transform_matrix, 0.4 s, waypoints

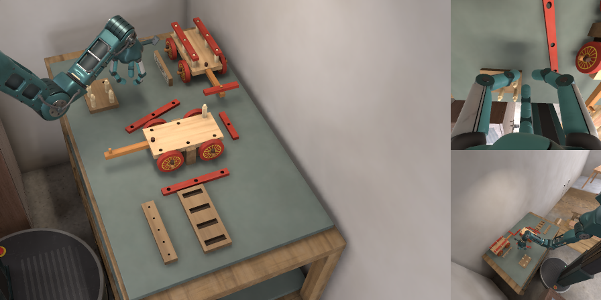R 486 231 942, 0 -1 -100, -41 -91 1, 25, tips 0 -21 152, 18 10 152, -18 10 153. Base. Camera 235 -985 2040, 29 58 -76, 92 -37 7
matrix: 0.912 -0.410 0.002 0.486 -0.410 -0.912 -0.008 0.231 0.005 0.006 -1.000 0.942; gripper: 0.025; thumb: 0.000 -0.021 0.152; index: 0.018 0.010 0.152; middle: -0.018 0.010 0.153
base: 0.000 0.000 0.000

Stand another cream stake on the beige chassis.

matrix: 0.987 -0.158 0.002 0.373 -0.158 -0.987 0.002 0.345 0.001 -0.003 -1.000 0.921
